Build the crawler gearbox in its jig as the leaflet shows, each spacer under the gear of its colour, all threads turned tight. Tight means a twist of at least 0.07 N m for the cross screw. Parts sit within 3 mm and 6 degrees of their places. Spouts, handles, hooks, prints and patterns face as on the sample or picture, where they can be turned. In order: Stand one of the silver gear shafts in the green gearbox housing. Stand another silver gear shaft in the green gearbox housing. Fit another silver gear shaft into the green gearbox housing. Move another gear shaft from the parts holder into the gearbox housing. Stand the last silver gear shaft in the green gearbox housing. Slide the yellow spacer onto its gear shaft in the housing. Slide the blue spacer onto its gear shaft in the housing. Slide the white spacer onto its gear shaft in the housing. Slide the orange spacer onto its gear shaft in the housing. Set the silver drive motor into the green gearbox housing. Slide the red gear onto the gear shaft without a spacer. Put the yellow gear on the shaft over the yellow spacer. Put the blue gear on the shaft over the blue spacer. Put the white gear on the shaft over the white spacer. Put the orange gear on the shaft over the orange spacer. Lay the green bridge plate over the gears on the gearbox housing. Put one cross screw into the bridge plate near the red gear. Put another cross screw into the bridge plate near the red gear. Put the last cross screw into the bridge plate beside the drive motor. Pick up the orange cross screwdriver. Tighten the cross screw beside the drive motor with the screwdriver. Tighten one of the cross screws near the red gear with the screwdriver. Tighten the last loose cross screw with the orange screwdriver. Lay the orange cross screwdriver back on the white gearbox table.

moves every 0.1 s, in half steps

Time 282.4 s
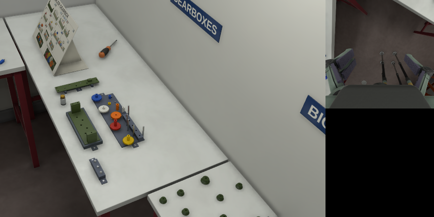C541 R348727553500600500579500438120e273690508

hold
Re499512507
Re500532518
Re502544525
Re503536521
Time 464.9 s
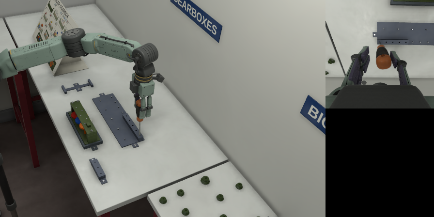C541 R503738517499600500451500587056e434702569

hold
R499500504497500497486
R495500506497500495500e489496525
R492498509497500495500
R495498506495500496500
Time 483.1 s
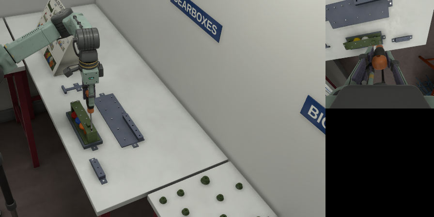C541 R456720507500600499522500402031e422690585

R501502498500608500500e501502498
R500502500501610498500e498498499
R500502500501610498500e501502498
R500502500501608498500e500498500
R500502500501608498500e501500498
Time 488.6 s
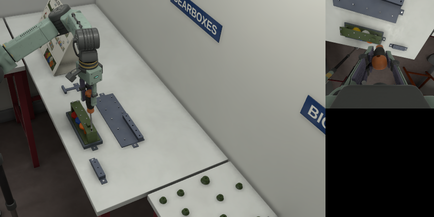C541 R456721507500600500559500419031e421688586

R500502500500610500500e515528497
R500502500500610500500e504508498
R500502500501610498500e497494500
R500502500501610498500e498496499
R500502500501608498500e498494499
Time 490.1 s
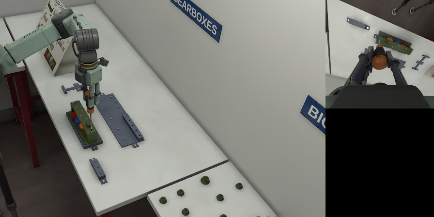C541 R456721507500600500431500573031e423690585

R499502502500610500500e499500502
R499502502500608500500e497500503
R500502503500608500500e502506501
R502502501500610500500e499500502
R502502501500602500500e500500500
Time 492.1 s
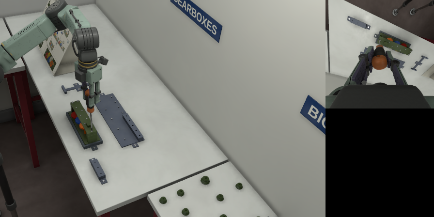C541 R456720507500600500417500556031e418682585

R501500498500394500500e501500498
R500498500500396500500e498496499
R502500501500396500500e503506500
R502500501500398500500
R502500501500398500500e500500500
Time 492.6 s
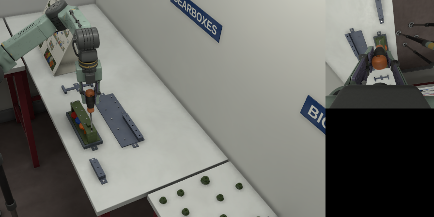C541 R456720507500600500407500464031e418681585

R500498500500394500500
R500500500500394500500e502502501
R502500501500396500500e502502501
R500500500500396500500e503508503
R499500502500394500500
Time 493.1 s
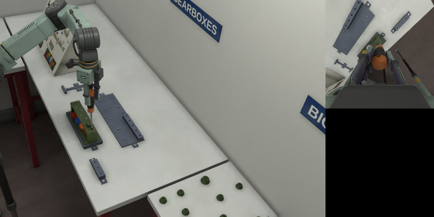C541 R456720507500600500477500403031e418681585

R500500500500396500500e497498500
R500498500500398500500e504508501
R500500500500394500500e503506503
R499500502500396500500e503506503
R499500502500400500500
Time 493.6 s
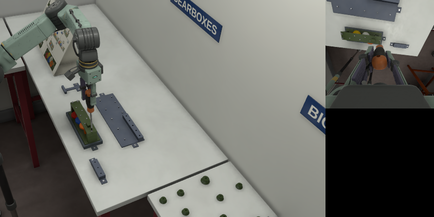C541 R456720507500600500566500425031e418682586

R500506500500424500500
R500508500500450500500e497502503
R500506500500474500500e506514502
R500504500500492500500
hold
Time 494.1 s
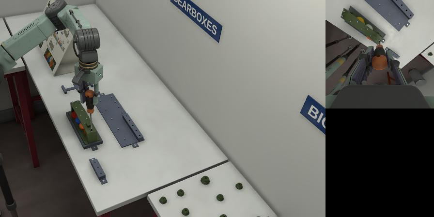C541 R456721507500600500591500458031e417682586

hold
R502502501500546500500
R502502501500590500500
R502502501500610500500e525542498
R501502498500610500500
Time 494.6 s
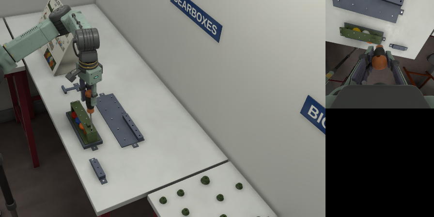C541 R456721507500600500559500419031e421688586

R501502498500610500500e508514496
R501502498500610500500e504504495
R500502500500608500500e497496500
R500502500501610498500e503504500
R500502500501608498500e499498502
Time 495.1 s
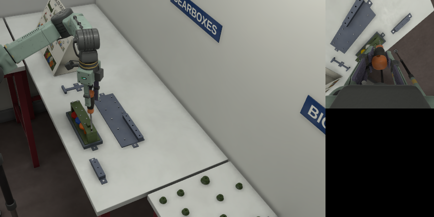C541 R456721507500600500463500407031e423690585

R500502500500610500500e503504500
R500502500501610498500e497496500
R500502500501610498500e501502498
R500502500501610498500e497494500
R500502500501610498500e501502498
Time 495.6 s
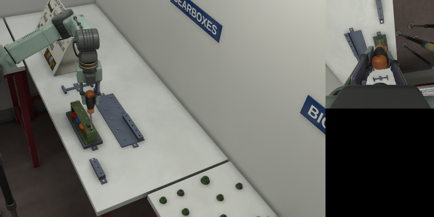C541 R456721507500600500402499481031e423690585

R500502500501610498500e497496500
R500502500501610498500e503504500
R500502500500606500500e499496502
R500502500500608500500e500500500
R499502502501612498500e496496502
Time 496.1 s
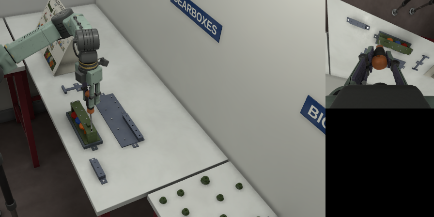C541 R456721507499600500431500572031e423690585

R499502502501610498500e502506501
R499502502500610500500e497498503
R502502501500608500500e502504501
R500502500500608500500e499498502
R500502500500602500500e502506501
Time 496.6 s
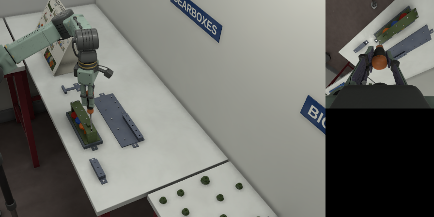C541 R456721507500600500524500597031e423691585

R500502500500566500500
R500502500500524500500
R500500500500496500500
hold
hold
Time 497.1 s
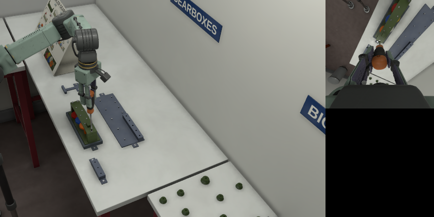C541 R456721507500600500548500588031e423692585

hold
hold
R500502500500512500500
R500504500500524500500
R500504500500538500500e503502497
R500504500500548500500e493486502
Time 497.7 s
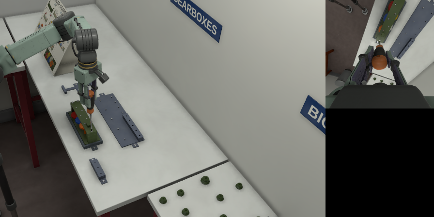C541 R456721507500600500561500579031e424693585

R500504500500536500500
hold
hold
R501502498500494500500
R500498500500486500500e494488500
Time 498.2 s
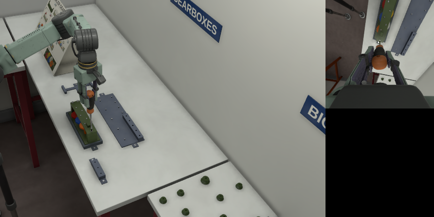C541 R456721507500600500571500570031e423691585

R499484502500488500500
R495470509500492500500
R480468533500482500500
R465476557500470500500e456482549
R455486569500464500500e444486563
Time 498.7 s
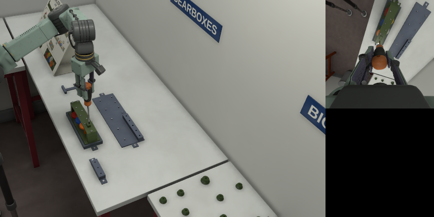C541 R452715514501600500558500581031e417687591

R452492572502462501500e442492563
R454496574500462503500e437496562
R454500574500460503500e433498561
R454502574500460500500e429502560
R452506572500460500500e427504556
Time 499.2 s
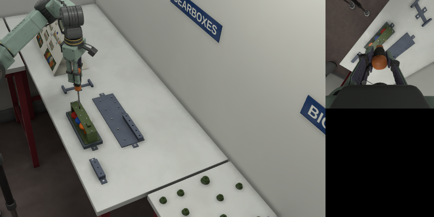C541 R439714533501600500526500597031e400686608

R456510568500464503500e428508552
R460512563500466503500
R473514545502476501500
R484514526502486501500
R494510510
